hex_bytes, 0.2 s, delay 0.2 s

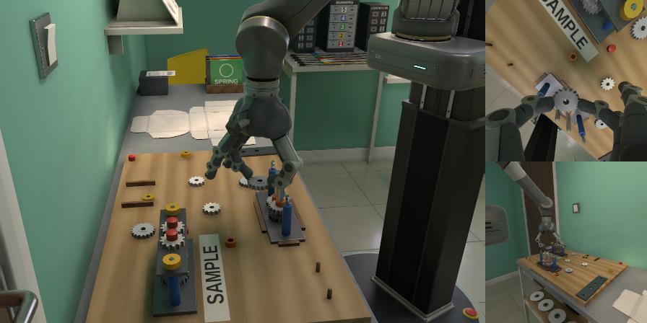R 35 420 798, -1 100 -1, -80 0 60, 37, tips 0 -32 159, 30 101 174, 0 29 160, -30 103 172. Base. Camera 555, 0 43 90, 100 0 0

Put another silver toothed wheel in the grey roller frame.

6BC7D682B8017E7652D998008008008007D180D8008008008007E3807800800800
